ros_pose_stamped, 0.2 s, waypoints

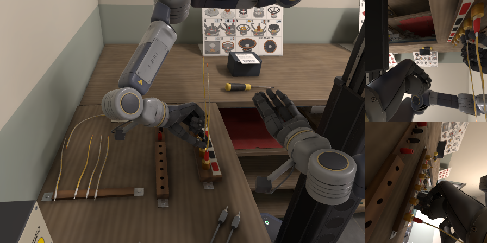R 319 5 66, -71 33 -62, -42 -91 0, 4, tips 15 33 124, 16 61 126, 7 43 74, -10 41 66, -21 39 59. L 204 34 196, 34 -82 46, 48 57 66, 0, tips 15 -41 123, 22 -51 126, 4 -50 125, -12 -51 122, -27 -53 109. Base. Camera 466 542 493, -14 -82 -56, -99 15 3
right_pose: {position: {x: 0.3191, y: 0.0054, z: 0.0657}, orientation: {x: -0.877, y: 0.195, z: 0.428, w: 0.094}}
right_gripper: {position: 0.0039}
right_thumb: {thumb_x: 0.0149, thumb_y: 0.0331, thumb_z: 0.1244}
right_index: {index_x: 0.0157, index_y: 0.0608, index_z: 0.1257}
right_middle: {middle_x: 0.0066, middle_y: 0.0431, middle_z: 0.0737}
right_ring: {ring_x: -0.0100, ring_y: 0.0406, ring_z: 0.0657}
right_little: {little_x: -0.0214, little_y: 0.0393, little_z: 0.0593}
left_pose: {position: {x: 0.2044, y: 0.0344, z: 0.1957}, orientation: {x: 0.439, y: 0.274, z: -0.143, w: 0.844}}
left_gripper: {position: 0.0000}
left_thumb: {thumb_x: 0.0146, thumb_y: -0.0413, thumb_z: 0.1235}
left_index: {index_x: 0.0215, index_y: -0.0509, index_z: 0.1257}
left_middle: {middle_x: 0.0045, middle_y: -0.0497, middle_z: 0.1246}
left_ring: {ring_x: -0.0123, ring_y: -0.0511, ring_z: 0.1217}
left_little: {little_x: -0.0274, little_y: -0.0529, little_z: 0.1094}
base: {forward: 0.0000, left: 0.0000, turn_left: 0.000}

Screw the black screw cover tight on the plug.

right_pose: {position: {x: 0.3196, y: 0.0050, z: 0.0653}, orientation: {x: -0.877, y: 0.202, z: 0.425, w: 0.099}}
right_gripper: {position: 0.0005}
right_thumb: {thumb_x: 0.0149, thumb_y: 0.0374, thumb_z: 0.1244}
right_index: {index_x: 0.0162, index_y: 0.0560, index_z: 0.1256}
right_middle: {middle_x: 0.0065, middle_y: 0.0431, middle_z: 0.0738}
right_ring: {ring_x: -0.0100, ring_y: 0.0406, ring_z: 0.0654}
right_little: {little_x: -0.0211, little_y: 0.0394, little_z: 0.0593}
left_pose: {position: {x: 0.2044, y: 0.0342, z: 0.1958}, orientation: {x: 0.440, y: 0.274, z: -0.143, w: 0.843}}
left_thumb: {thumb_x: 0.0147, thumb_y: -0.0436, thumb_z: 0.1229}
left_index: {index_x: 0.0207, index_y: -0.0477, index_z: 0.1247}
left_middle: {middle_x: 0.0045, middle_y: -0.0492, middle_z: 0.1244}
left_ring: {ring_x: -0.0123, ring_y: -0.0513, ring_z: 0.1217}
left_little: {little_x: -0.0271, little_y: -0.0530, little_z: 0.1093}
base: {forward: 0.0001, left: 0.0000, turn_left: 0.000}
